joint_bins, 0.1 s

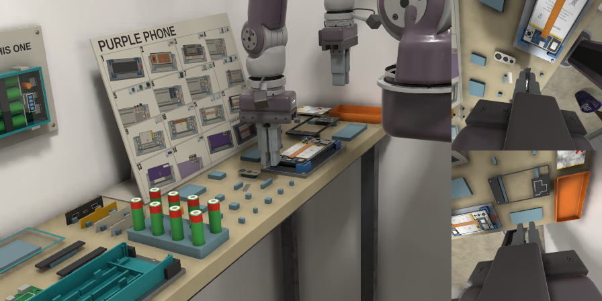R joints 12 13 31 111 0 26 -12, 370 -255 128, -1 0 -100, 0 -100 0, 12. L joints -18 26 34 107 1 13 -62, 365 91 51, 0 -1 -100, -98 -21 0, 8. Torso joints 773. Base. Camera -137 954 394, 54 -78 -31, -83 -55 -7

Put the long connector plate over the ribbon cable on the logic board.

128 128 128 128 128 128 128 32 122 129 127 126 129 130 147 14 128 128 128 128
